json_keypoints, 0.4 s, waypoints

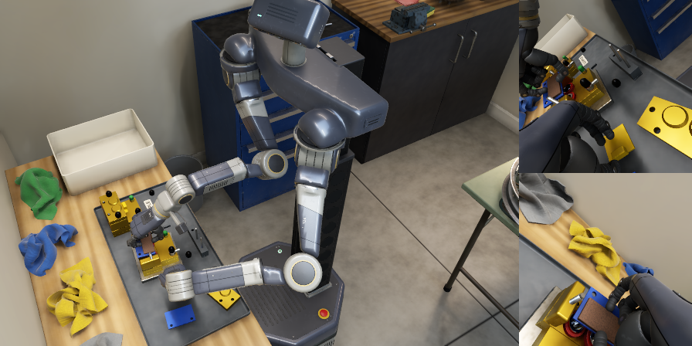R 522 -17 94, 6 -15 -99, 99 -8 7, 17, tips 18 24 108, 18 67 108, 6 45 62, -10 43 56, -22 42 51. L 480 163 51, 0 0 -100, 10 100 0, 26, tips 15 -26 124, 24 -67 125, 6 -67 125, -10 -40 66, -21 -39 60. Base. Camera 638 915 1272, -34 -62 -71, -88 48 0
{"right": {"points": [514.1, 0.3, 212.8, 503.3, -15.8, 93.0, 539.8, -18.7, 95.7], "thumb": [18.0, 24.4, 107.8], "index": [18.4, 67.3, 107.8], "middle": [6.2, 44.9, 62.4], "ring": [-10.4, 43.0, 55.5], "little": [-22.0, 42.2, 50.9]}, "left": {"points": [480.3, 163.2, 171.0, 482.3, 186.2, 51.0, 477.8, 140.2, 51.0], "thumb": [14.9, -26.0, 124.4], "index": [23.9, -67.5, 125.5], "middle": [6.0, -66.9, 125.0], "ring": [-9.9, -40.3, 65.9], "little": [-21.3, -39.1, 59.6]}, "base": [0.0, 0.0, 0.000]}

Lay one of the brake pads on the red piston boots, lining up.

{"right": {"points": [512.2, -1.6, 210.1, 508.2, -19.0, 90.9, 529.7, -19.8, 92.3], "thumb": [19.4, 47.7, 95.7], "index": [21.8, 45.8, 94.8], "middle": [6.2, 44.7, 63.0], "ring": [-10.6, 42.7, 55.5], "little": [-21.4, 41.5, 51.2]}, "left": {"points": [480.0, 161.5, 155.2, 483.1, 183.8, 35.1, 478.1, 138.0, 35.3], "thumb": [14.7, -26.5, 124.0], "index": [24.0, -67.6, 124.7], "middle": [6.0, -67.1, 125.1], "ring": [-9.7, -40.4, 65.7], "little": [-21.4, -39.5, 59.3]}, "base": [0.1, 0.0, 0.000]}
